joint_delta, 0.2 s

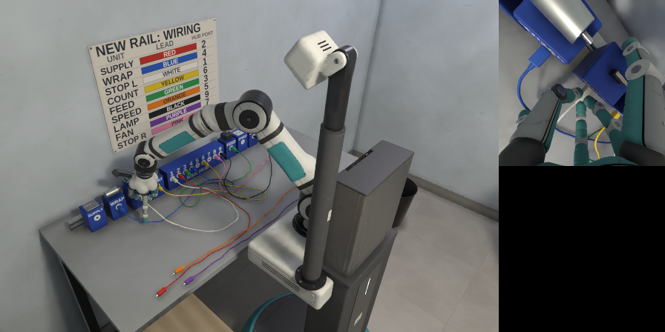R joints -31 30 94 -17 38 143, 638 297 64, 36 0 -93, -15 -99 -6, 8, tips 0 -10 145, 91 -30 144, 4 11 146, -9 10 146, -100 -33 140. Torso joints 543. Base. Camera -409 811 969, 57 -60 -57, -72 -69 1

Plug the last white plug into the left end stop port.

R499500500499501502498t500523483i498501501m489480485r514483486l499500500 B500500500
